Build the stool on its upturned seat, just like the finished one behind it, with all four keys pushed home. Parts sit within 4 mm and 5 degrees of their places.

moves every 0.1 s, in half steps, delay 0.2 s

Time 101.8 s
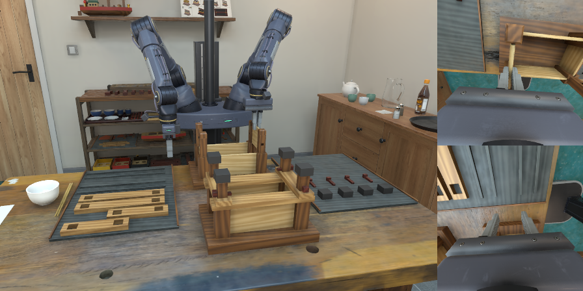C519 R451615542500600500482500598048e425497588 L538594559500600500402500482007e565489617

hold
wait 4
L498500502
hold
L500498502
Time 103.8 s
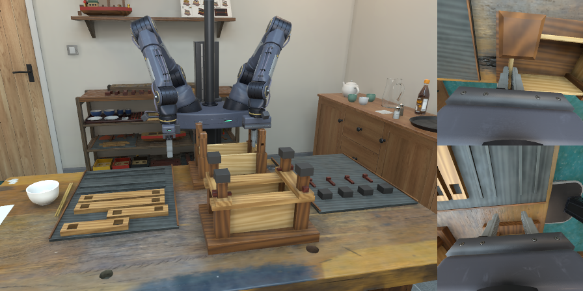C519 R451615542500600500482500598048e425497588 L538613559500600500402500482007e563497607

L500506502
hold
hold
L500498502
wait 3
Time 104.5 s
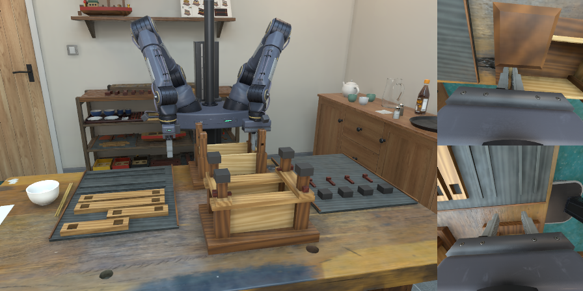C519 R451615542500600500482500598048e425498588 L538616559500600500402500482007e563499606

L500500502500500500515
hold
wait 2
L502498502
hold
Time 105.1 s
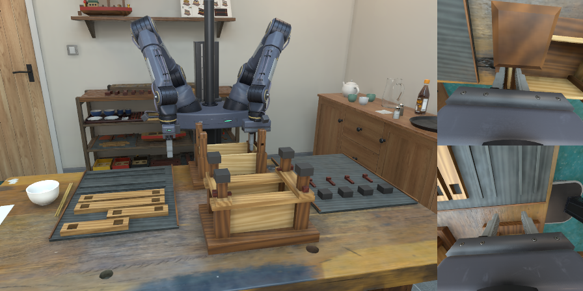C519 R451615542500600500482500598048e425497588 L538616559500600500402500482022e563499605

L500492502500500500513
L500476502
L498452502
L500424502
L500400502
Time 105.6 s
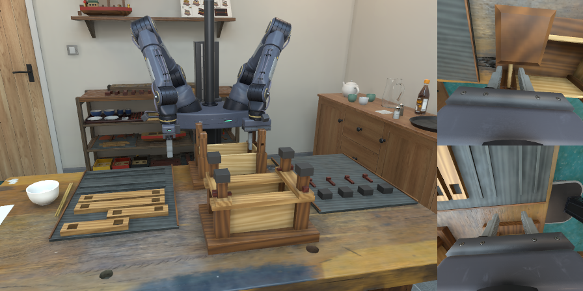C519 R451615542500600500482500598048e425497588 L538613559500600500402500482035e563496608

L500386502
L511388511500500500505
L544406533
L572436554
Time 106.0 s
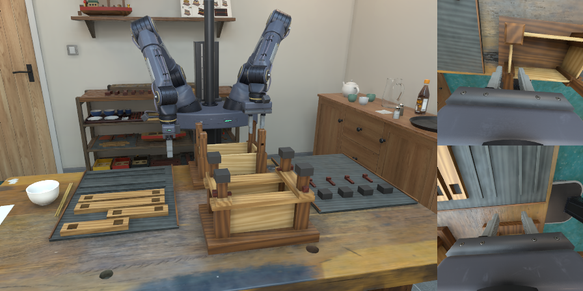C519 R451615542500600500482500598048e425497588 L538594559500600500402500482035e564489617

L591458567
L599472572
L603478576
L601482576
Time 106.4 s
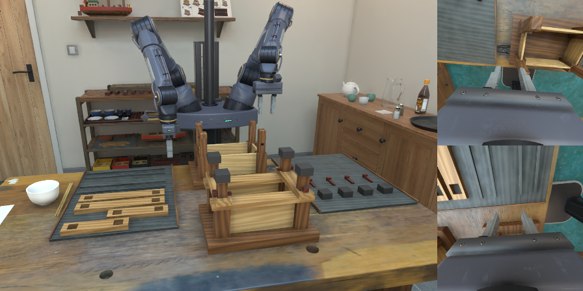C519 R451615542500600500482500598048e425498588 L554578571500600499402500482040e572479640

L603488576
L599494574
L601496574
L603498574
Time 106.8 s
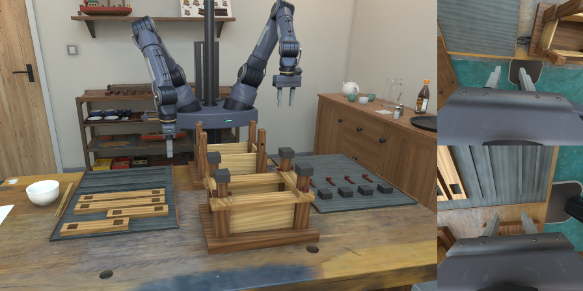C519 R451615542500600500482500598048e425498588 L576575587500600499402500482040e574475657

L601500574
L602500578
R500498502 L599498576
L599496574
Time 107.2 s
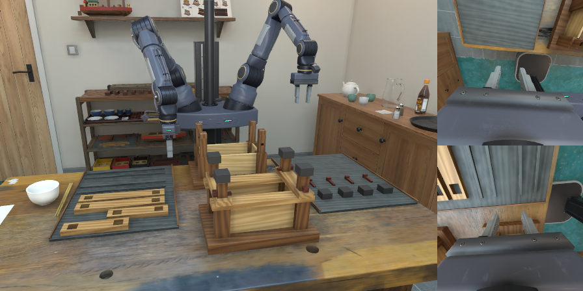C519 R451615542500600500482500598048e425498588 L599574603499600499402499482040e573474666

L589498567
L578500556
L553500540
L530500524
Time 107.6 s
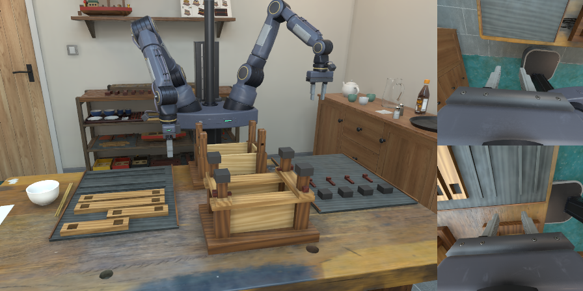C519 R451614542500600500482500598048e425498588 L617574617499600499402499482040e573474667

L511500511
L504498504
hold
hold
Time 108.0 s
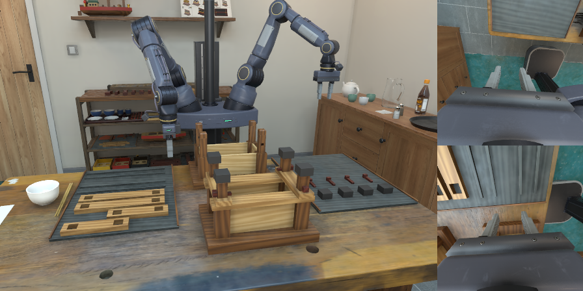C519 R451614542500600500482500598048e425498588 L625575622500600500402499482040e575475666

B501498500
B507492500
L496498500 B516483500
B524473500
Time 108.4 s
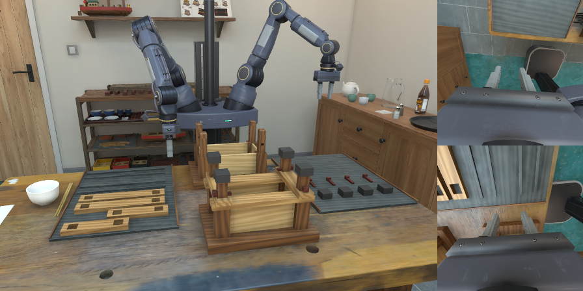C519 R450614542499600500482500598048e424498586 L625575622500600499402500482040e573475665

B531464500
B537458499
B540455499
B540454500
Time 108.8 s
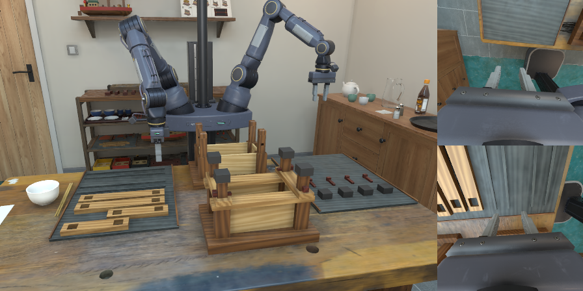C519 R437614526500600500482500598048e411498571 L612574606500600499402500482040e561475650

R502496504498500500500 B540454500
B536459500
B531466499
B523474500
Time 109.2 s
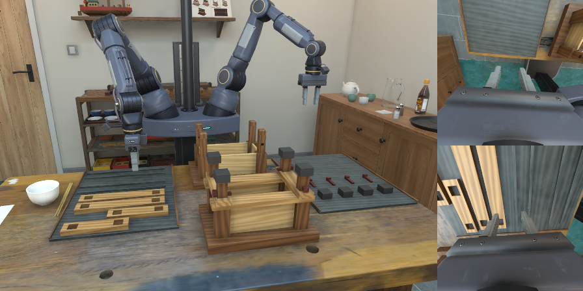C519 R421615505500600500482500598048e395497551 L595574585500600500402500482040e545475629

B515483500
B506493500
hold
hold
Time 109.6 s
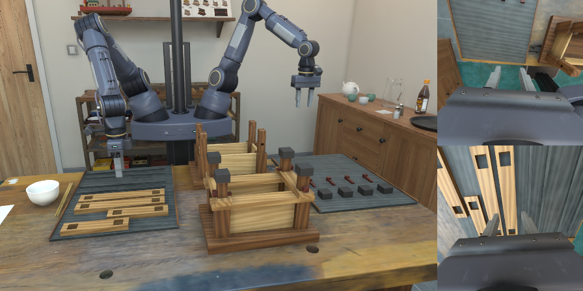C519 R414615497500600500482500598048e388497543 L589574577500600500402500482040e538475621

hold
hold
hold
hold
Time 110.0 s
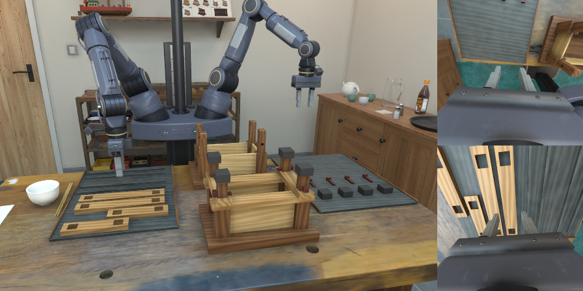C519 R415614498500600500482500598048e389497543 L589574577500600500402500482040e539475621

hold
R500512500
R498526500
R498540500
R498548500
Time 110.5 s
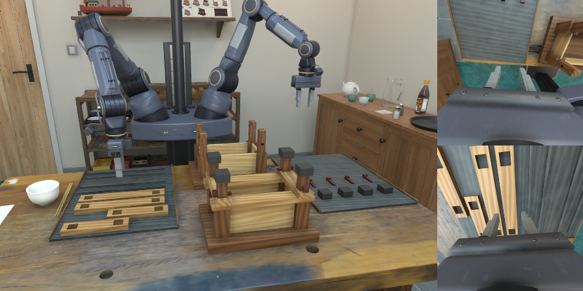C519 R415615497500600500482500598048e389498542 L589574577500600500402500482040e539475621

R500542500
R500530500
R500516500
hold
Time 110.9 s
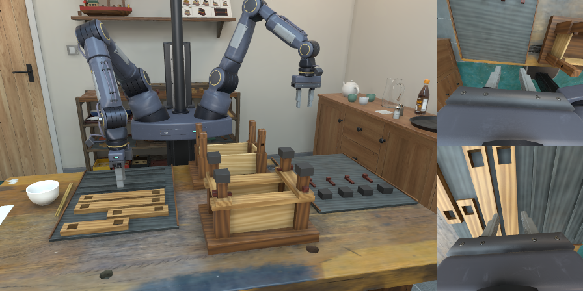C519 R414625497500600500482500598048e391503538 L589574577500600500402500482040e539475621

hold
hold
R498512502
R498526502
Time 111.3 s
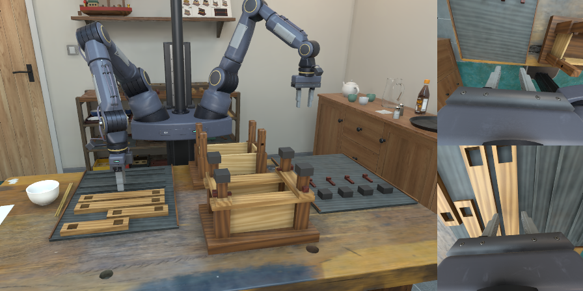C519 R415627497500600500482500598048e391505536 L589574577500600500402500482040e539475621

R498536502
R500538502
R500534502
R498526500
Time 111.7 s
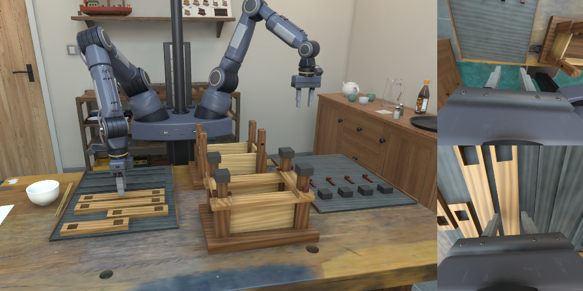C519 R414633497500600500482500598048e392508534 L589574577500600500402500482040e539475621

R498516500
R500504502
hold
R500498502500500498460
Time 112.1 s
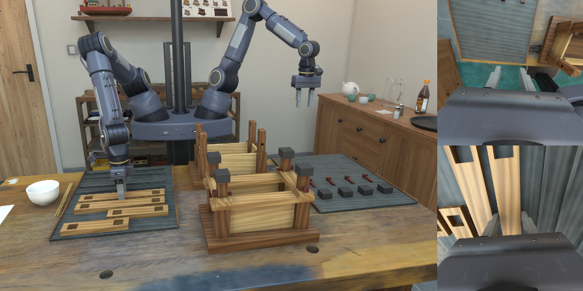C519 R414638497500600500482500598048e393512531 L589574577500600500402500482040e539475621

R500498502500500498460
R498498502500500500460
hold
R498500502500500500460
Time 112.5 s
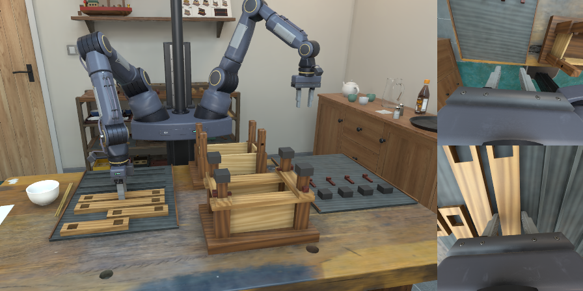C519 R415638497501600500482500598048e393512532 L589574577500600500402500482040e539475621

R500500502500500500490
R500500502500500500490
R500500502500500500490
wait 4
R500482502
R500462502e487478515
R504436502
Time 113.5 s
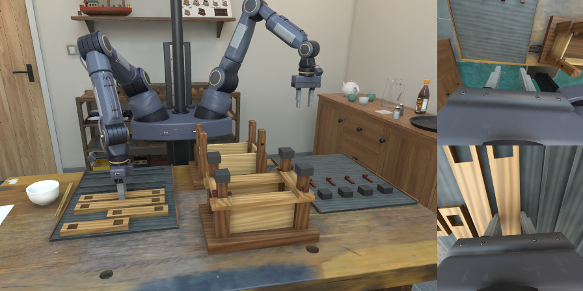C519 R414637497500600500482500598043e393511532 L589574577500600500402500482040e539475621

R510418505
R527406512
R541400517
R554398524
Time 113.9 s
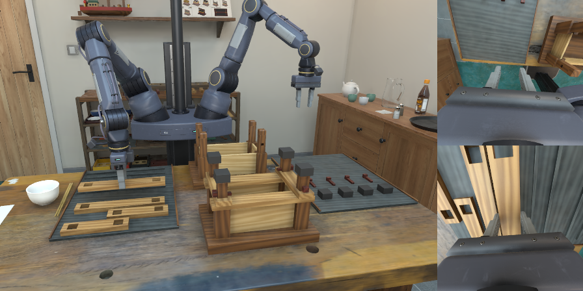C519 R418621498500600500482501598043e391500540 L589574577500600500402500482040e539475621

R564394527e512448549
R566398529
R568398527
R572398529
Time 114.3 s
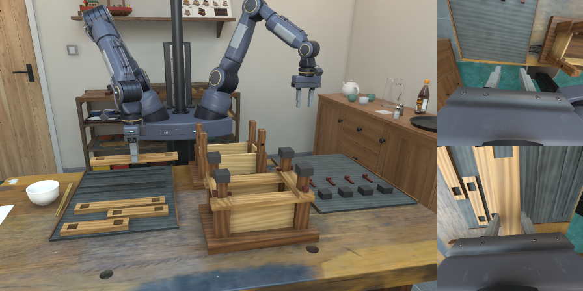C519 R429601503500600500482500598043e394491548 L589574577500600500402500482040e539475621

R574402531500502500500
R582418534
R595432539
R605456542e546498499
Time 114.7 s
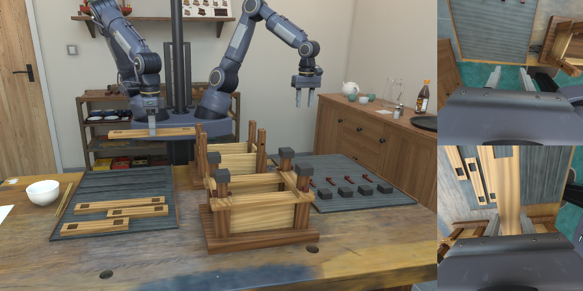C519 R445580509500600499483501599043e397483558 L589574577500600500402500482040e539475621

R613476546e557506490
R613494548
R617502549
R615510548
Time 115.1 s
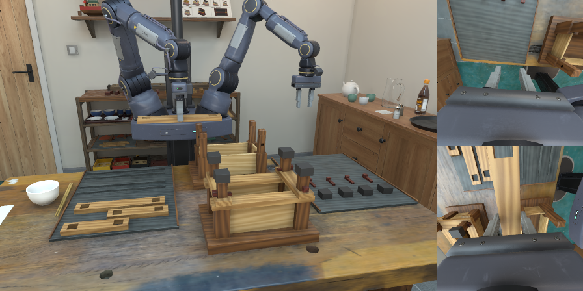C519 R472572520500600500483500599043e412482559 L589574577500600500402500482040e539475621

R615516548
R611520546500498498500
R607522546e583536494
R585524538
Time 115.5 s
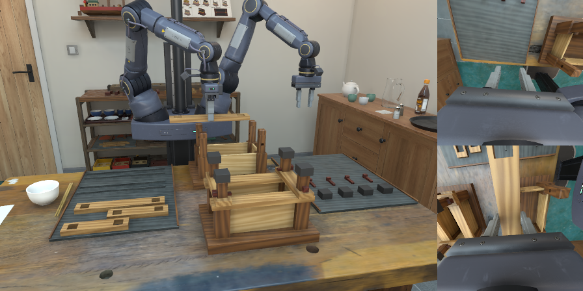C519 R497575530500600500483500599043e431487558 L590574577500600500402500482040e539475621

R564528529
R535528517
R514524507
R500516502
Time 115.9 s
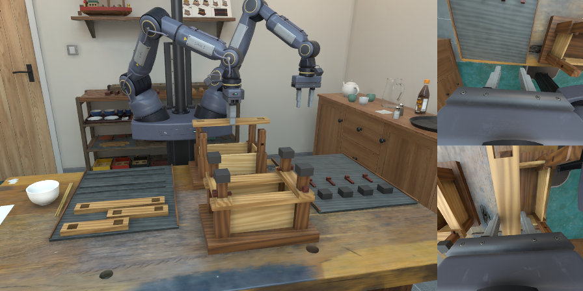C519 R512581536500600500482500598043e441492558 L590574577500600500402500482040e539475621

R498510502
hold
R498500502
hold
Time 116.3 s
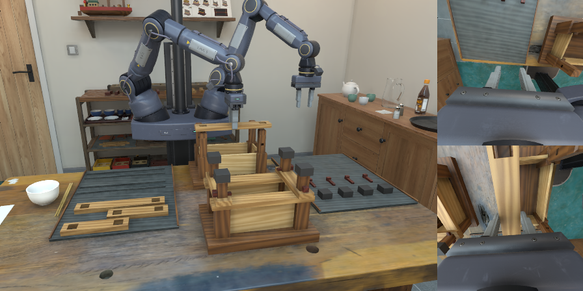C519 R513584536500600500483500598043e444494557 L589574577500600500402500482040e539475621

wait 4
R496498502
hold
R496496500
hold
hold
